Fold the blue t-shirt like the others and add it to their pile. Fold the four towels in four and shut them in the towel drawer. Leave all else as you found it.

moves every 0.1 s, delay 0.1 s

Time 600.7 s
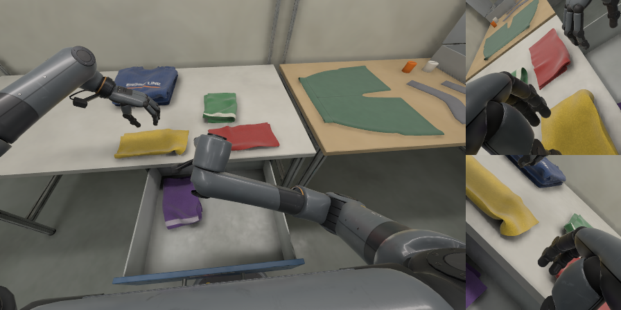C553 R478617339497600509474491596062t517507624i527586625m506586625r484586621e566607288 L424605368504600501403504474042t517482624i526424625m506424625r485424621e386558277 E495552

R514486533501505500500
R512491534501504500500
R511493537500504500500
R509494540500504500500
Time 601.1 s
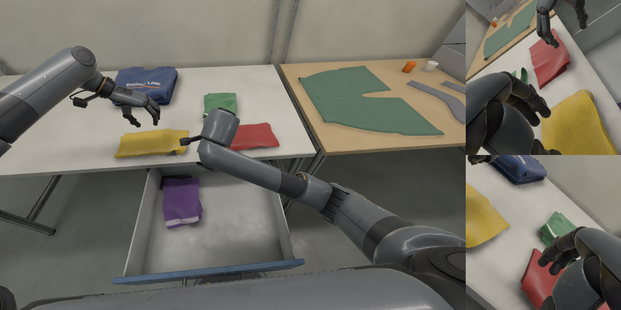C553 R484613355498600509481490598062t517507624i527586625m506586625r484586621e566603292 L424605368504600501403504474042t517482624i526424625m506424625r485424621e386558277 E495552

R507495542501504500500e496486515
R506496542501504500500e495485516
R506497543500504500500
R503499542500503500500
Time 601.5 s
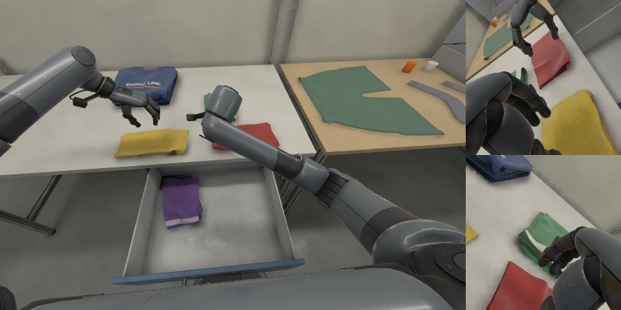C553 R487611373499600509487491599062t517507624i527586625m506586625r484586621e563596299 L424605368504600501403504474042t517482624i526424625m506424625r485424621e386558277 E495552

R501502541
R500505540500502500500
R500506537
R499507532500502500500
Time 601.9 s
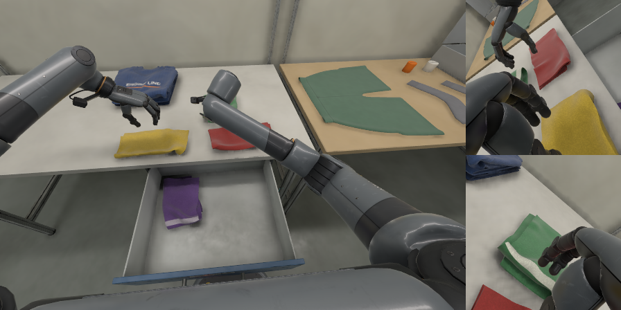C553 R487612391499600508490492599062t517507624i527586625m506586625r484586621e556589305 L424605368504600501403504474042t517482624i526424625m506424625r485424621e386558276 E495552

R499507525
R499505518
R500503509
hold
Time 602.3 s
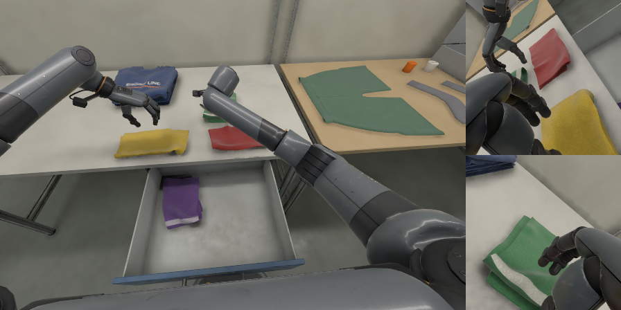C553 R487614399500600508491492599062t517507624i527586625m506586625r484586621e551586307 L424605368504600501403504474042t517482624i526424625m506424625r485424621e386558276 E495552

hold
hold
R499502501t500502500i500497500m500497500r500497500
R499504503500501500500t500504500i499495500m500495500r500495500
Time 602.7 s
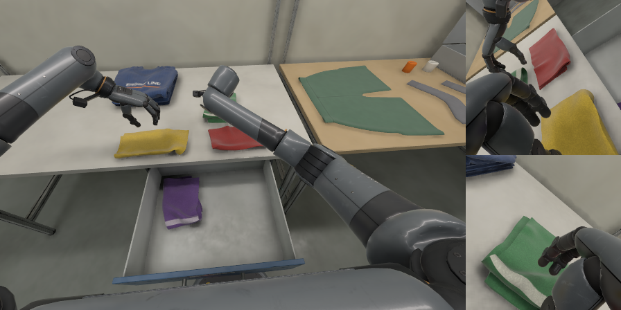C553 R487615400499600508491492599062t517508624i527586625m506586625r484586621e551586307 L424605368504600501403504474042t517482624i526424625m506424625r485424621e386558277 E495552

R500506505t500504500i499494500m500495500r500495500
R500508506501501501500t500504500i499495500m500495500r500495500
R500510506502502501500t500504500i500495500m500495500r500495500
R500512506t500504500
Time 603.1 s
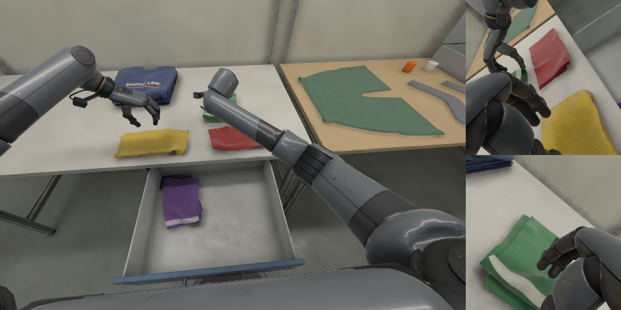C553 R487618402499600510493490599050t517512624i526579625m506579625r485579621e550586307 L424605368504600501403504474042t517482624i526424625m506424625r485424621e386558277 E495552

R501513504501501500500t500504500
R500512502501501500500t500503500i500498500m500498500
R500513501t500511498i499493499m500496499
R500514501500501500500t500502500i500499500m500499500
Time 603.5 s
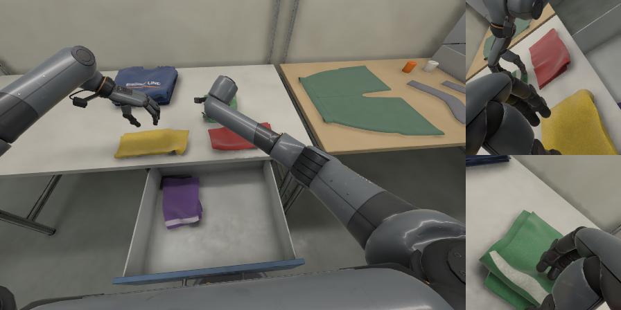C553 R487624404499599511495489599041t517518623i526575624m506576625r485577621e548587306 L424605368504600501403504474042t517482624i526424625m506424625r485424621e386558277 E495552

R501513501t499499500i500502500m500501500
R500511501500501500500
R500509500t500497500
R500506500
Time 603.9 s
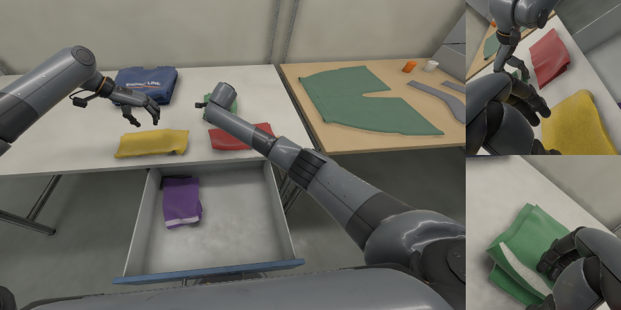C553 R487629404499599510496490599043t517517623i526577624m506577625r485577621e547588305 L424605368504600501403504474042t517482624i526424625m506424625r485424621e386558277 E495552

hold
R500501500
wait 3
R500502500
Ri500500501m500501500
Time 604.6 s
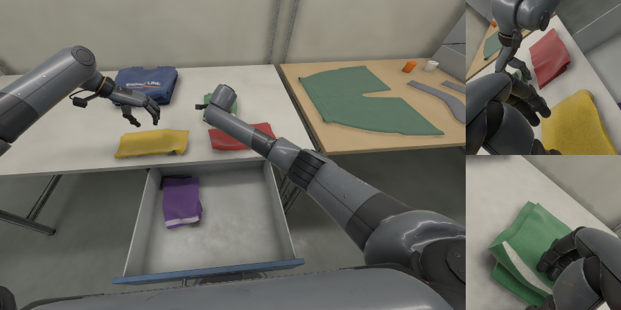C553 R487630404499599511496489599044t517516623i526577624m506577625r485577621e547588305 L424605368504600501403504474042t517482624i526424625m506424625r485424621e386558277 E495552

R500502500
R500502500
R500503500
hold
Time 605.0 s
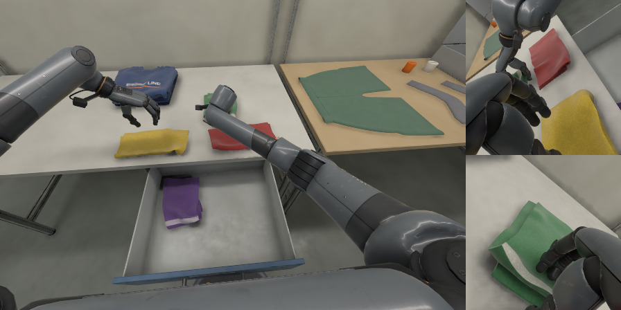C553 R487630404499599511496489599043t517516623i526576625m506577624r485577621e546588305 L424605368504600501403504474042t517482624i526424625m506424625r485424621e386558277 E495552

R501503500
Ri500501499
R500503501
hold
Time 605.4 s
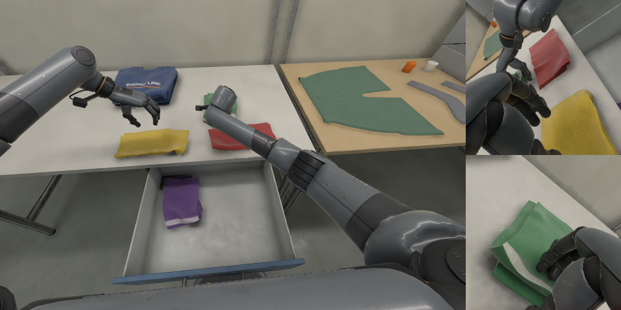C553 R487631404499599511496489599044t517516623i526577624m506577624r485577621e546588305 L424605368504600501403504474042t517482624i526424625m506424625r485424621e386558277 E495552

R500503500m500501501
hold
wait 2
R501504500501500500500i500501501
R501504500503500500500
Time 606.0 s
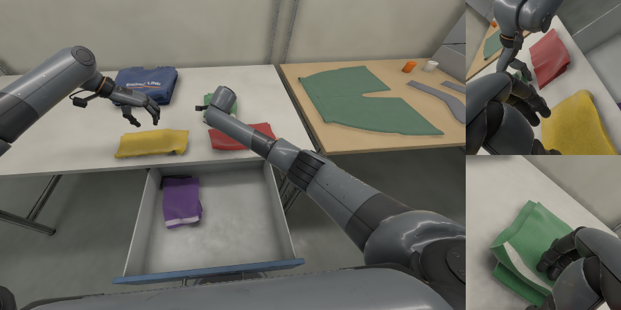C553 R487631404499599512496488599044t517516623i526577624m506577625r485577621e547589305 L424605368504600501403504474042t517482624i526424625m506424625r485424621e386558277 E495552

hold
R501504501
hold
R500504501
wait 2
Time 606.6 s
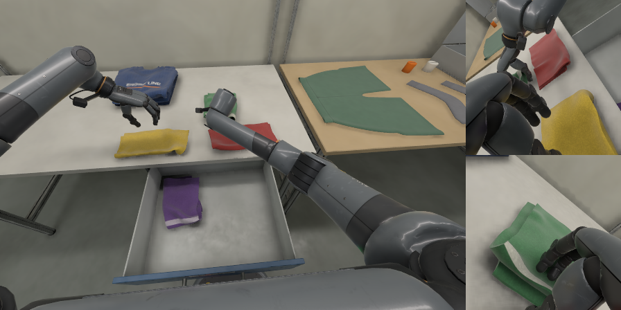C553 R487631405499599515496485599044t517516623i526577625m506577625r485577621e547590305 L424605368504600501403504474042t517482624i526424625m506424625r485424621e386558277 E495552

Rt500502500i500498500m500499500r500498500
Rt500505500i499494500m500495500r500495500
hold
Rt500504500i499494500m500495500r500495500
Rt500504500i499493499m500495500r500495500
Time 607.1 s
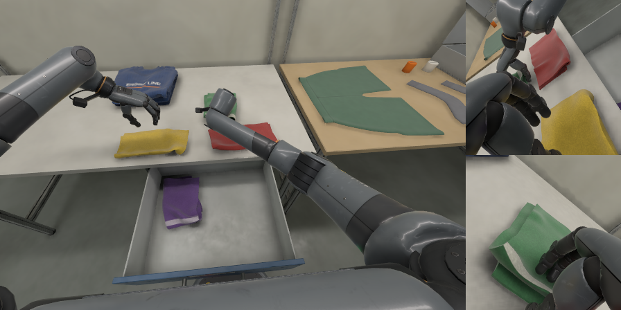C553 R487631405499599515496485599035t517521623i526573625m506573625r485572621e547589305 L424605368504600501403504474042t517482624i526424625m506424625r485424621e386558277 E495552

Ri499493499m500495500r500495500
R501505499t500503500i499493499m500495500r500495500
Rt500504500m500495500r500495500
Ri500495500m500495500r500495500
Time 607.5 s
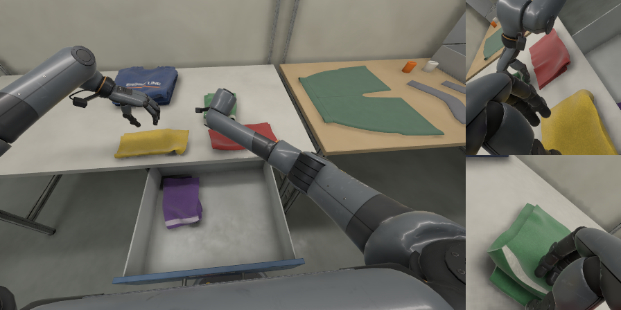C553 R487631405499599515496485599026t517525623i525567625m506567624r486567621e547589305 L424605368504600501403504474042t517482624i526424625m506424625r485424621e386558277 E495552

Rt500504500i500495500m500495500r500495500
Rt500504500i500495500m500495500r500495500
Rt500504500i499494500m500495500r500495500
Rt500504500i499494500m500495500r500494500
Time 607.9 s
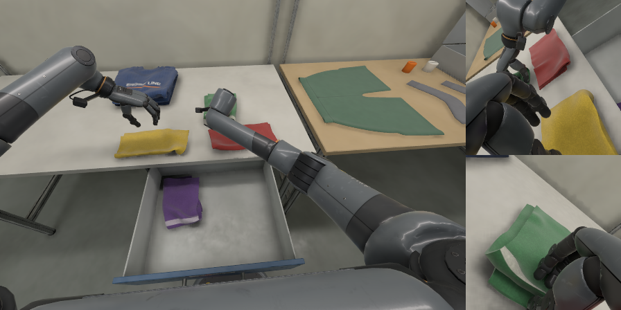C553 R487631405499599515496485599018t517529624i525564625m506563625r486561621e547589305 L424605368504600501403504474042t517482624i526424625m506424625r485424621e386558277 E495552

Rt500504500i499493499m500495500r501494500
Rt500505500i499492499m500495500r501494500
Rt500505500i500496499m500494500r501494499
Rt500506500m500494500r501494499
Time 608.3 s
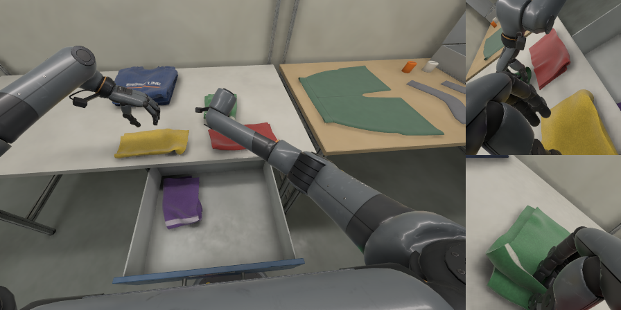C553 R487630405499599515496485599012t517531624i525561626m506559625r487555621e547589305 L424605368504600501403504474042t517482624i526424625m506424625r485424621e386558277 E495552

Rt500503499i500495498m500499499
Rt501516495i499487496m500495497
Rt504531487i498479492m500490495
Rt506542478i498473488m500486494
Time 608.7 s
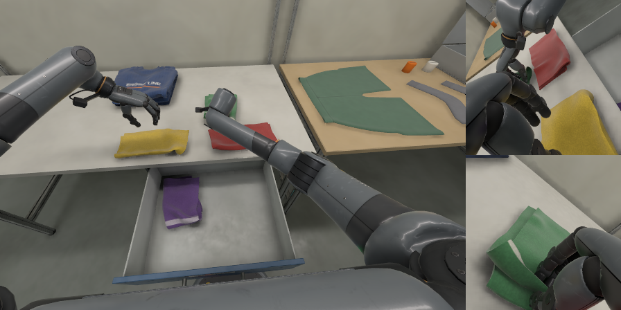C553 R487630405499599515496485599004t516537623i524557625m506558624r487551621e547589305 L424605368504600501403504474042t517482624i526424625m506424625r485424621e386558277 E495552

R502506500t506538479
R502506500
Ri498475488
Rr500498500
Rm500486493
R501506500t506537479i498474487
hold
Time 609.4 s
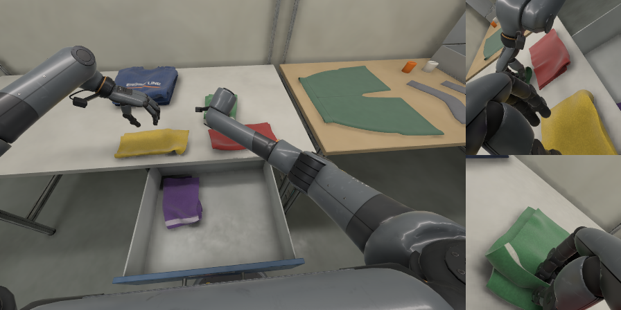C553 R487630405499599515496485599002t516539622i524557625m506557625r487551621e547589305 L424605368504600501403504474042t517482624i526424625m506424625r485424621e386558277 E495552

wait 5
R502505499
hold
R501506500
R501506500
hold
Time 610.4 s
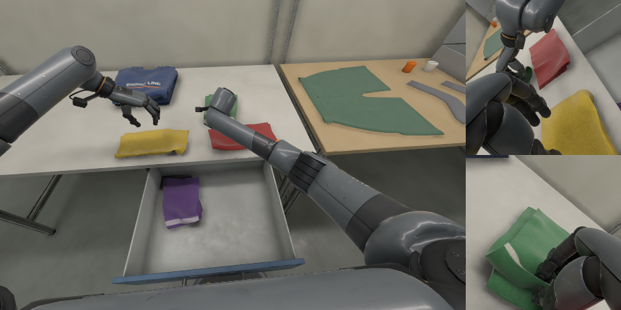C553 R487630405499599515496485599002t516539622i524557625m506557625r487551621e547589305 L424605368504600501403504474042t517482624i526424625m506424625r485424621e386558277 E495552

hold
hold
R501498502t506534482i498476489m500487494r500499500
R501496504t503517492i499491495m500498497r499509501
R501498503499501500500t501491501i501511500m500513500r498521501
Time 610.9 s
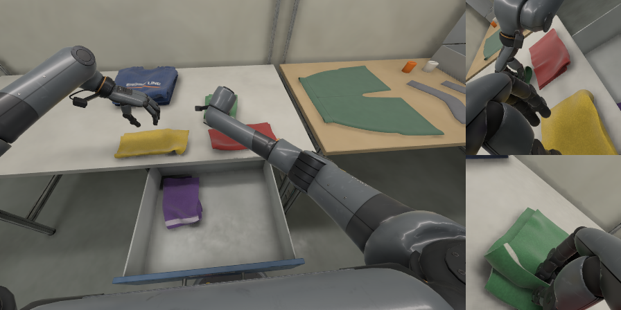C553 R487629405499599514496486599002t516538622i524557625m506557625r487552622e547588305 L424605368504600501403504474042t517482624i526424625m506424625r485424621e386558277 E495552

Rt500477501i502519500m500520500r498527501
R500500503499500500500t500474501i502522500m500519500r498517499
R500500505498500500500t500482501i501514500m500511500r499509498
Rt500494500i500505500m500503500
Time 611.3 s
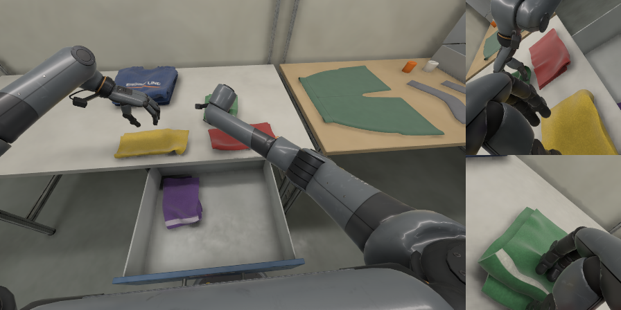C553 R487629406499599512497488599046t517516623i526578625m506578624r485576621e545587306 L424605368504600501403504474042t517482624i526424625m506424625r485424621e386558277 E495552

hold
Rt500501500i500499500r500501500
hold
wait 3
R499501503499499500500
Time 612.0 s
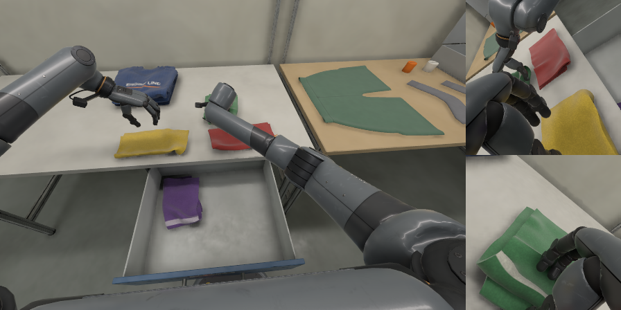C553 R487629406499599512497488599046t517515624i526578625m506578624r485578621e545587306 L424605368504600501403504474042t517482624i526424625m506424625r485424621e386558277 E495552

R499502505498499500500
hold
hold
R500501500
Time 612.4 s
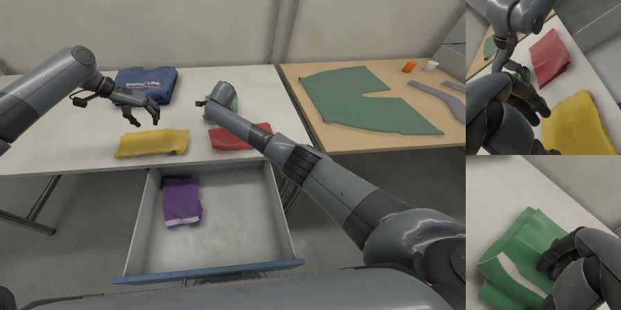C553 R487629408499600510496490599046t517515624i526578625m506578624r485578621e543585307 L424605368504600501403504474042t517482624i526424625m506424625r485424621e386558277 E495552

hold
Rm500501500
R500502500
R500503500
R500504500
R500504500
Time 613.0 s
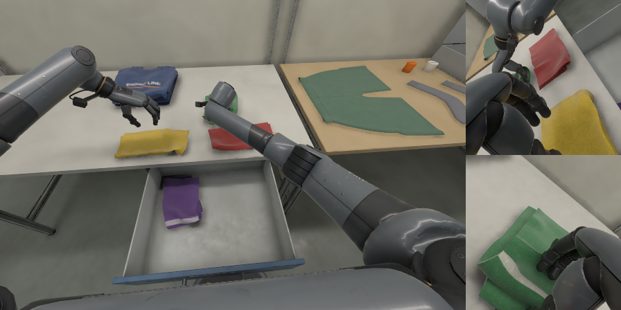C553 R486630408499599510496490599046t517515624i526578625m506578624r485578621e543585307 L424605368504600501403504474042t517482624i526424625m506424625r485424621e386558277 E495552

hold
R500504501499500500500m500501501
hold
R500504500
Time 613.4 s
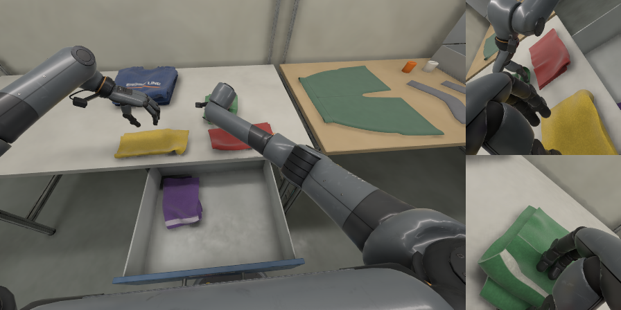C553 R486630408499599510496490599046t517515624i526577625m506578624r485578621e542585307 L424605368504600501403504474042t517482624i526424625m506424625r485424621e386558277 E495552

Ri500501500
R501505500
hold
Rr500500501
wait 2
R500504501500500500500
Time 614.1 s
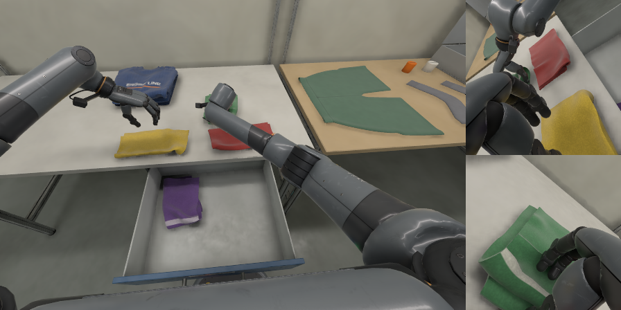C553 R486631408499599511496489599046t517515624i526578625m506578625r485578622e543585307 L424605368504600501403504474042t517482624i526424625m506424625r485424621e386558277 E495552

R501505500504500500500
R501505500505500500500
R501505500r500500499
hold
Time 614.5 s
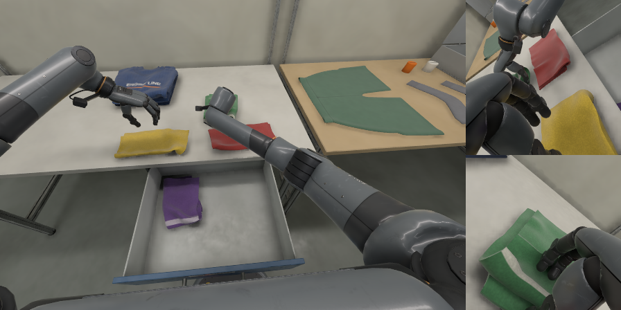C553 R486631408500599516496484599046t517515624i526578625m506578625r485578621e544587306 L423605368504600501403504474042t517482624i526424625m506424625r485424621e386558277 E495552

R501506501
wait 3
Rt500501500i500500501
hold
Rm500501500
hold
R501506501500500500500t500505500i499493499m500495500r500495500
R501506501501500500500
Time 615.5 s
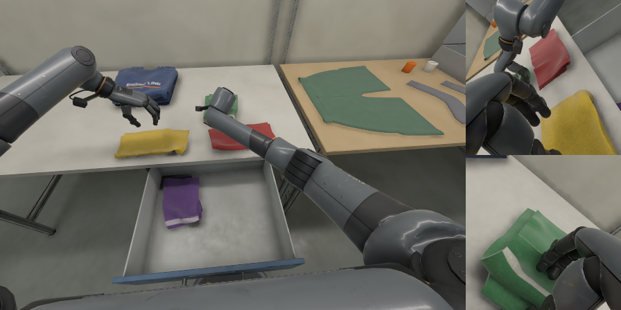C553 R486631408499599516496484599044t517516623i526577625m506577625r485577621e544588306 L424605368504600501403504474042t517482624i526424625m506424625r485424621e386558277 E495552

R501506500502500500500i499493499m500495500
R501506500503500500500t500504500i499494500m500495500r500496500
R502506500503501500500t500504500m500495500r500496500
R502506500503501500500i499494500m500495500r500496500
